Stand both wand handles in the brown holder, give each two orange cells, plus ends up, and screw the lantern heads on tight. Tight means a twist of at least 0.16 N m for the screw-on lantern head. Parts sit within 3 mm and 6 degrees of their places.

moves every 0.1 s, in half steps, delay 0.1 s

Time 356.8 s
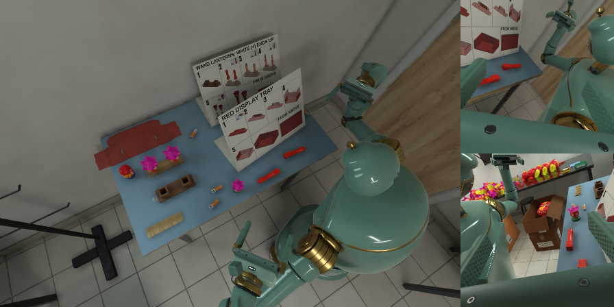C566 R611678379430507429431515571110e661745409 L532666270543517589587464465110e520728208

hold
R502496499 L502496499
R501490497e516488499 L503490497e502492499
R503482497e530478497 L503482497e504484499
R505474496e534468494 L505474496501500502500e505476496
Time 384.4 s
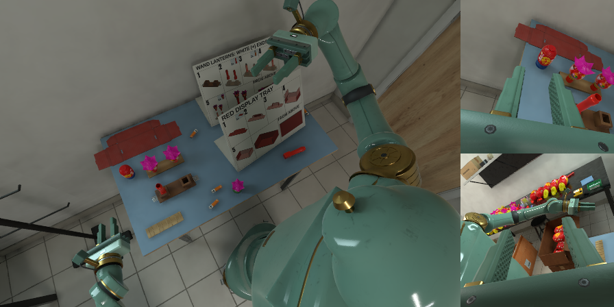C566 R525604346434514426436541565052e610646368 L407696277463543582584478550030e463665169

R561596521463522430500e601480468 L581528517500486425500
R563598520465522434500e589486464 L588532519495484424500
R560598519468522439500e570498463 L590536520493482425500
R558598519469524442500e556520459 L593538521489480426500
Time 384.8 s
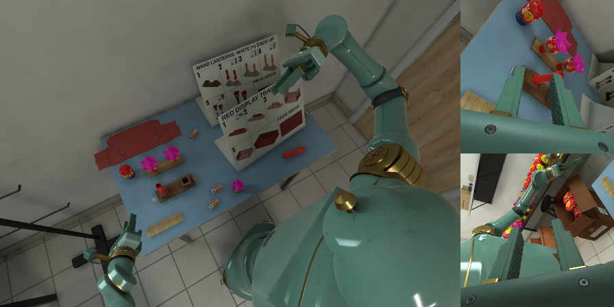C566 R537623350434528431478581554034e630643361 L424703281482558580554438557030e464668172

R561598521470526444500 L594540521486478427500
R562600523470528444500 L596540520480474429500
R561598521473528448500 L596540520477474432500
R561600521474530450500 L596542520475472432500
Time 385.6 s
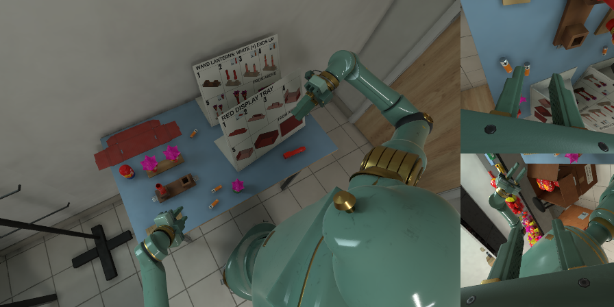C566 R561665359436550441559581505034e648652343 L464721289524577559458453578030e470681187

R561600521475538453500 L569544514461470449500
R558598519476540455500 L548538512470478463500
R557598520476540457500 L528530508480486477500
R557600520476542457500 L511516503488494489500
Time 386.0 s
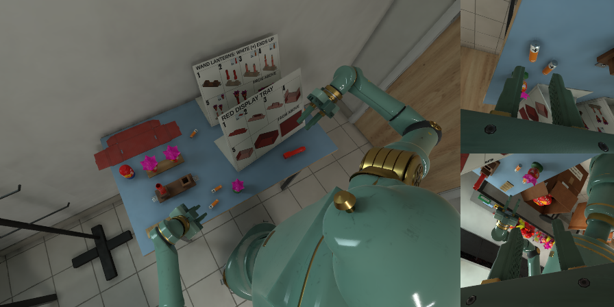C566 R574686364439559448578555471034e653653336 L479731293541579546431493572030e475686198

R556600518476544457500
R556600518476548457500e500520481 L500500500
R553600517476550457500e497526482
R549600516476554457500e493528483
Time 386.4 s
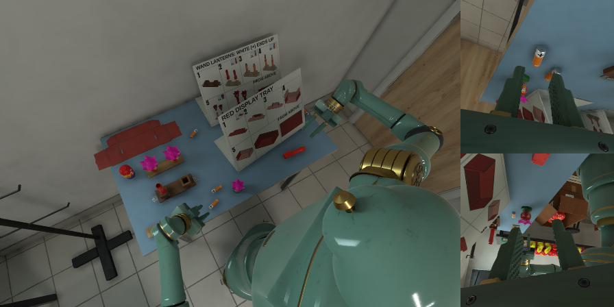C566 R586708368442568455575522437034e654656332 L480733293544579543429501570030e476686200

R543594516477556459500e491528484
R530574509484546467500e490526487
R516552503489532478500
R504526501495516489500
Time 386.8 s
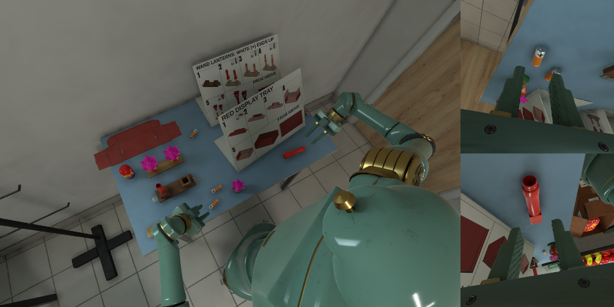C566 R594728371447576463547491412034e652662329 L480733293544579543429500571030e476686200

hold
R500500500501500497500
hold
hold
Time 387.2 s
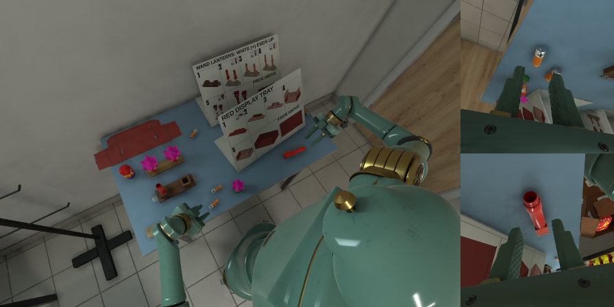C566 R595731372448578465540486410034e651663329 L480733293544579543429500571030e476686200

R483516493
R467536483
R459546477501502502500
R461546476
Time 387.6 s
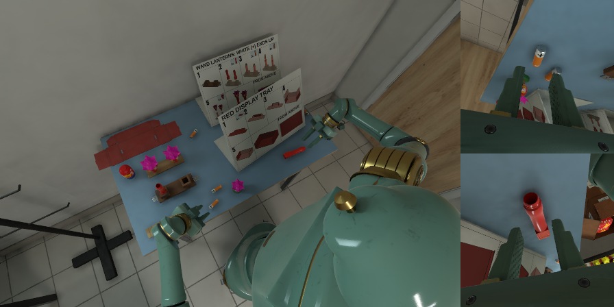C566 R592735370448578465540486410034e649666329 L480733293544579543429500571030e476686200

R469536482
R479528488
R489516493
R497504497500500500466
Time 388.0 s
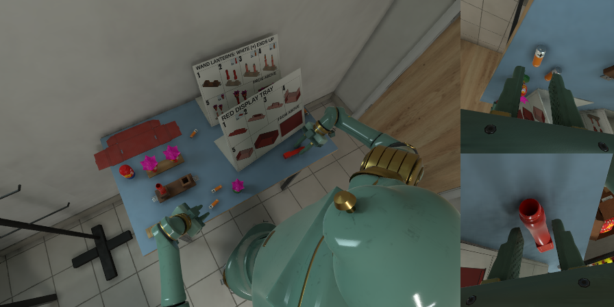C566 R585743366448578465540486409034e645671327 L480733293544579543429500571030e476686200

hold
hold
hold
R500496500
R497478499
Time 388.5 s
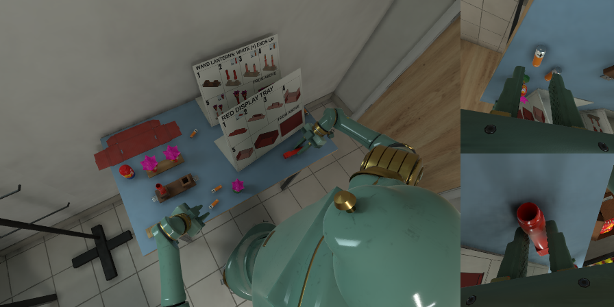C566 R584744366448578465540486409021e645672327 L480733293544579543429500571030e476686200

R493456498
R482432495503498501500e522482495
R467416489506492505500e518482498
R448412483514478512500
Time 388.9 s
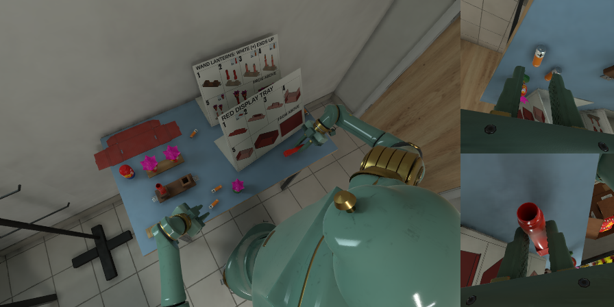C566 R583735366448578466540487409021e648669326 L480733293544579543429500571030e476686200

R433416479523466520500
R421426476529458526500
R414436472532454528500
R407444470532452528500
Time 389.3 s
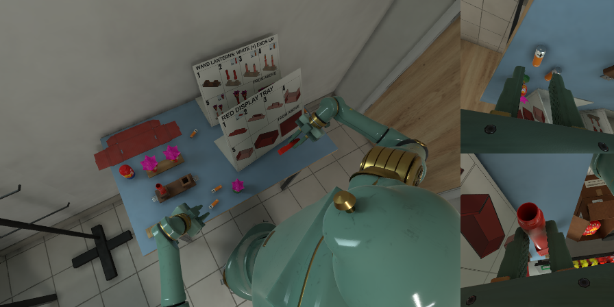C566 R570718361446577467560507420021e650666328 L480733293544579543429500571030e476686200

R404450469534452529500
R403458470537454530500
R400462468537454530500
R398466467539452530500e442520537
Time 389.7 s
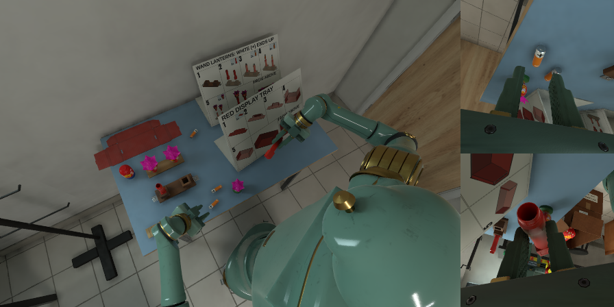C566 R550707355443575467578538451021e643667335 L480733293544579543429500571030e476686200

R398472467541452529500e435524535
R398476467541452529500e429524533
R398480467541454529500
R395484466543452531500
